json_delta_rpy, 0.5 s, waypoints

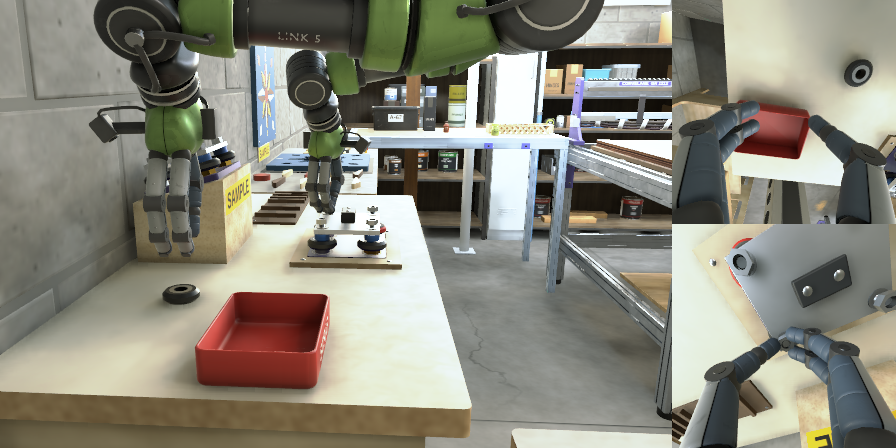R 581 -95 70, -1 1 -100, 5 100 1, 6, tips 0 -12 144, 12 11 146, -12 11 145. L 558 368 131, 0 0 -100, 37 -93 0, 54, tips 0 36 145, 12 -35 146, -12 -35 146. Base. Camera 176 871 291, 36 -90 -24, -93 -37 0

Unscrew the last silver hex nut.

{"right": {"position": {"x": 2.6, "y": 1.1, "z": 0.5}, "rotation": {"roll": -0.3, "pitch": -0.3, "yaw": 68.8}, "grip": 0.00, "thumb": {"thumb_x": 0.0, "thumb_y": 11.7, "thumb_z": -5.2}, "index": {"index_x": 0.0, "index_y": -8.7, "index_z": -4.1}, "middle": {"middle_x": 0.0, "middle_y": -6.7, "middle_z": -2.6}}, "left": {"position": {"x": 0.5, "y": -0.1, "z": -0.2}, "rotation": {"roll": 0.0, "pitch": -0.1, "yaw": 0.0}, "grip": 0.43, "thumb": {"thumb_x": 0.0, "thumb_y": 0.3, "thumb_z": 0.0}, "index": {"index_x": 0.0, "index_y": 0.3, "index_z": 0.1}, "middle": {"middle_x": 0.0, "middle_y": 0.3, "middle_z": 0.1}}, "base": {"forward": -0.1, "left": 0.0, "turn_left": 0.0}}
